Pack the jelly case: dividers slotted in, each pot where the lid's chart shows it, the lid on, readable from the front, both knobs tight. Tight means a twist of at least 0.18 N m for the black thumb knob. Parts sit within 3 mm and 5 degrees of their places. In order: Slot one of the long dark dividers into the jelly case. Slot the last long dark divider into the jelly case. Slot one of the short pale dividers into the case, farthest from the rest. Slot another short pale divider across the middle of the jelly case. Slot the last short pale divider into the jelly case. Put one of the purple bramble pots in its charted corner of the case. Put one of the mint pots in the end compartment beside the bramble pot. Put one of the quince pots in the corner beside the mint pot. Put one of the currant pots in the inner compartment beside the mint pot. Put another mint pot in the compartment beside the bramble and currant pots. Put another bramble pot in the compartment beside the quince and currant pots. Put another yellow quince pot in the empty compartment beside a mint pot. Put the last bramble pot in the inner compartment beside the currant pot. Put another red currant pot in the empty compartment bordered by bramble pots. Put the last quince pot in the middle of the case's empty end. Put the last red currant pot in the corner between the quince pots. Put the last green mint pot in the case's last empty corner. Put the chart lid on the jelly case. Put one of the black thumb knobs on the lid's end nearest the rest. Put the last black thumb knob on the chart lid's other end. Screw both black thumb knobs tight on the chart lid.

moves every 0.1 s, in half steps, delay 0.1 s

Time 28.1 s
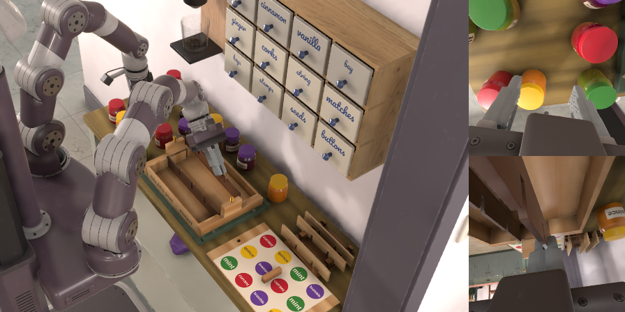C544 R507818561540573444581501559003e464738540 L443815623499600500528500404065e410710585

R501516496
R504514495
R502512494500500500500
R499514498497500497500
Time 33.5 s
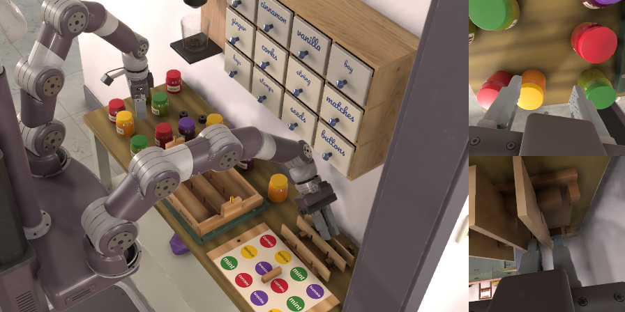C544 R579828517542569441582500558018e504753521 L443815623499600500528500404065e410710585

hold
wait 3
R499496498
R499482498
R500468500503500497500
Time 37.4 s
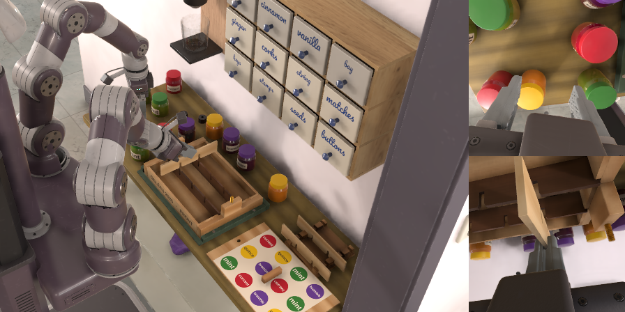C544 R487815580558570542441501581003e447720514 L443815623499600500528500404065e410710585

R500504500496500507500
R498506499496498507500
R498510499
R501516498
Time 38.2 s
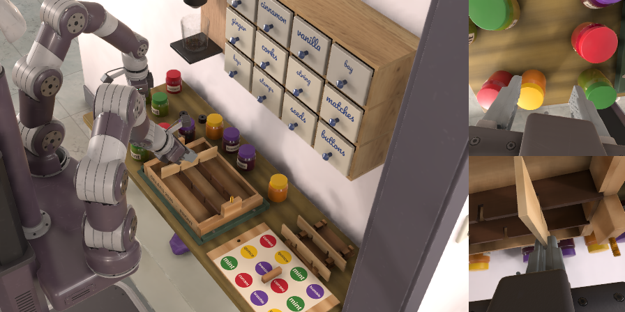C544 R487821581555574540441501580003e449722517 L443815623499600500528500404065e410710585

R497518495506502493500
R497520495507500491500
R497520497504500493500
R499520498
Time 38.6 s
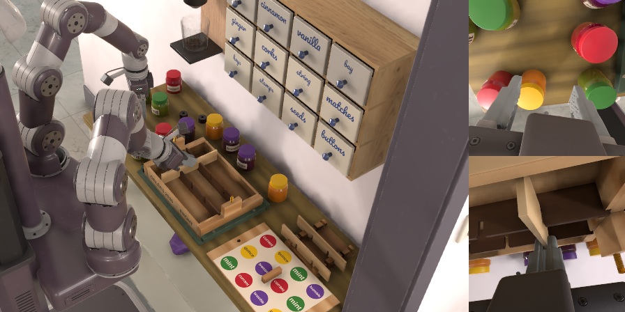C544 R487825581558570542441501581003e448726518 L443815623499600500528500404065e410710585

R499516498
R499512498
hold
hold
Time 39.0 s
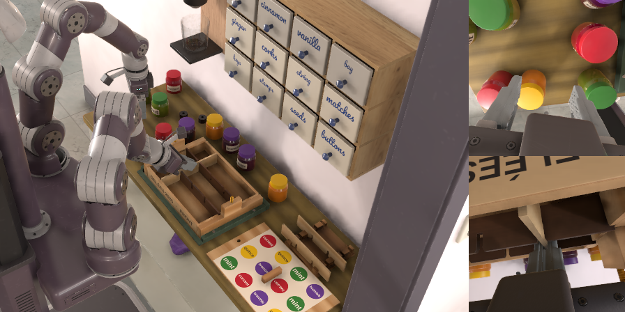C544 R486828581559569542441501581004e448729520 L443815623499600500528500404065e410710585

R499502498500500500515
hold
hold
hold
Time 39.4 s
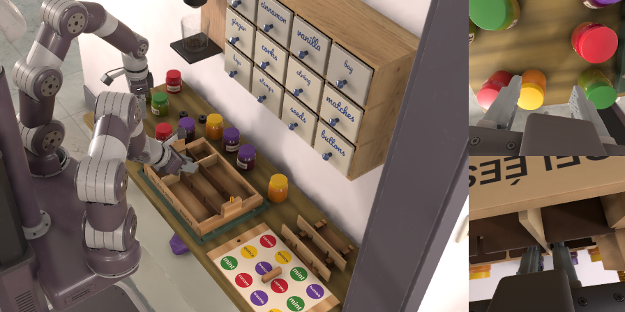C544 R486829581559569542441501581018e448729520 L443815623499600500528500404065e410710585

R501496498
R501482498
R503464497
R520444489500502500500
R544434477500506500500
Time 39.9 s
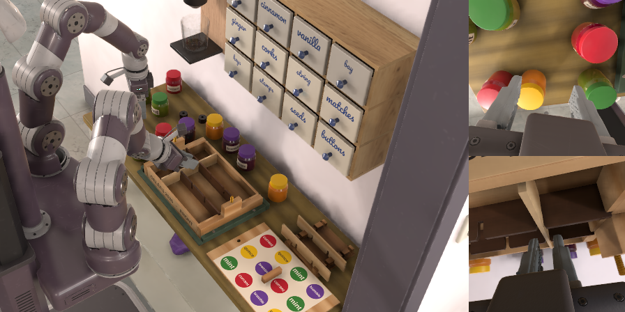C544 R487823580559569542441501581018e448727518 L443815623499600500528500404065e410710585

R570446466500510500500e523458469 Le500502500
R591464457500514500500e533470480
R598478453500514500500e535480485 Le501500502
R600482453500514500500
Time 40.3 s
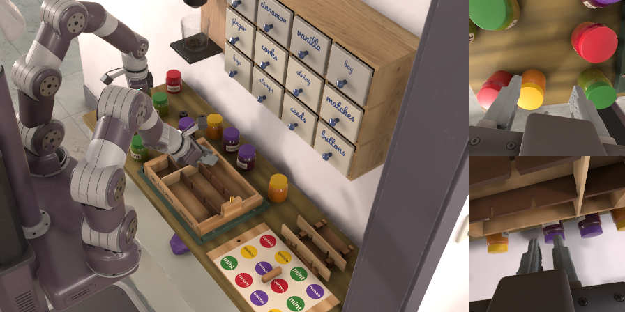C544 R503813573561569538447500585018e452719512 L443815623499600500528500404065e410710585

R601484452500516500500
R601484452501516498500
R601484450501516498500
R600486449501520498500
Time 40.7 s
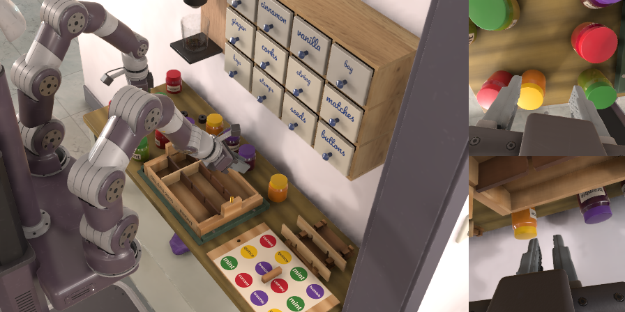C544 R525810563565570531457500590018e460717508 L443815623500600500528500404065e410710585

R597490444501526498500
R589496442501534498500
R578502443501538498500
R567504448501538498500
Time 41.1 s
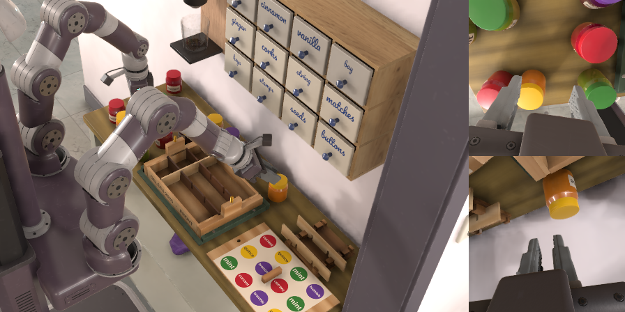C544 R545809551570569518476499597018e469718508 L443815623500600500528500404065e410710585

R555506451502538499500
R547508451502540501500
R542510454500540500500
R537512456501538498500
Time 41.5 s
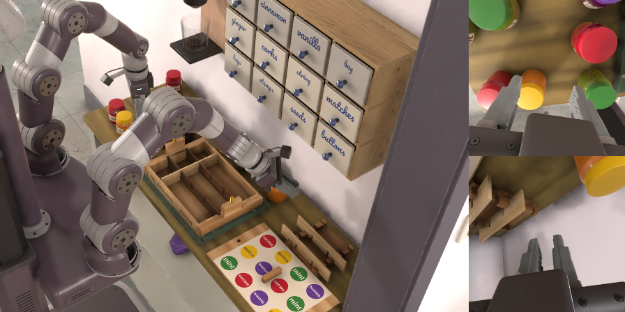C544 R557811540572570498505498600018e477720511 L443815623500600500528500404065e410710585

R535510458501538498500
R530510459500540500500
R527512462500540500500
R525514463501538498500
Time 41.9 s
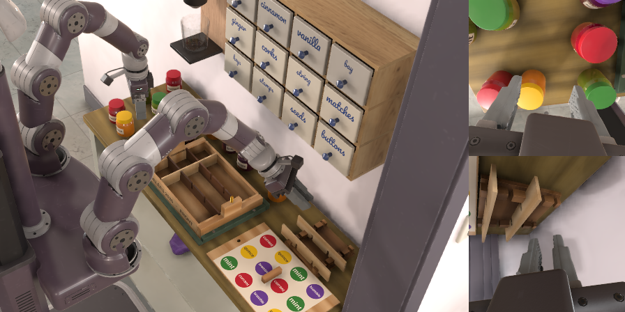C544 R565813531568570478533498594018e484724514 L443815623500600500528500404065e410710585

R523514461501536498500
R522512460501538498500
R521512462501538498500
R520512464501536498500
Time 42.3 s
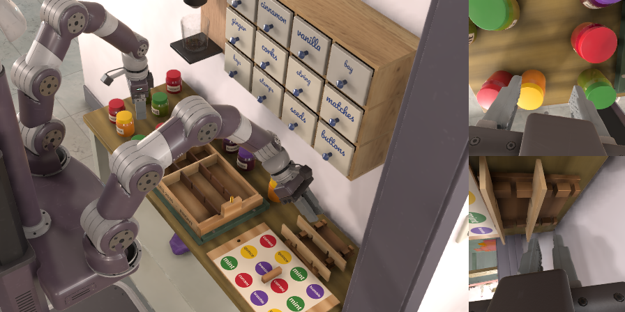C544 R570817523560569459559497581018e491730517 L443815623500600500528500404065e410710584

R520512464500536500500
R517510468500534500500
R513508475501526498500
R509506484501518498500
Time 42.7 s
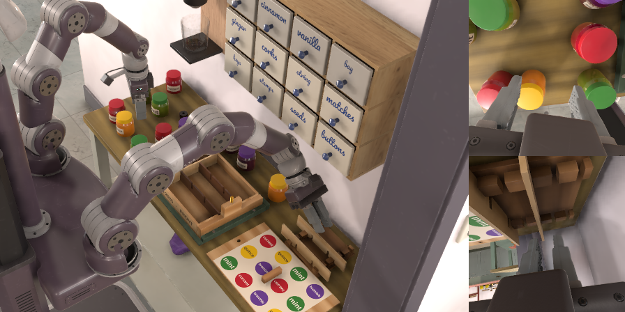C544 R574820516547569446578496563018e498738519 L443815623499600500528500404065e410710584

hold
R499498496
hold
hold
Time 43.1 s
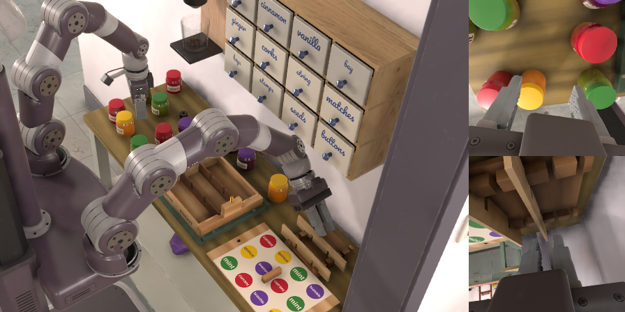C544 R575820514545569443581496558018e500740519 L443815623499600500528500404065e410710584

R495512496
R490528491498502501500
R492534492
R497532497500500500500
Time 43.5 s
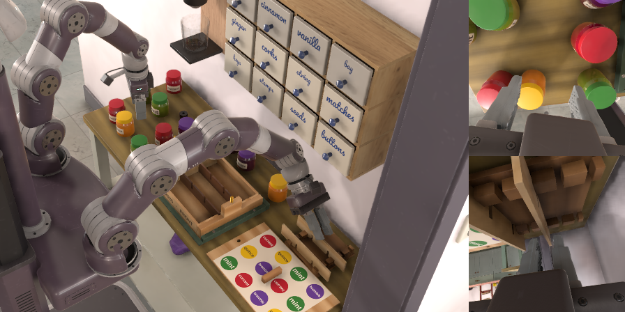C544 R574824513544569442582497558018e501742519 L443815623499600500528500404065e410710584

R498518499
R498506499
hold
hold
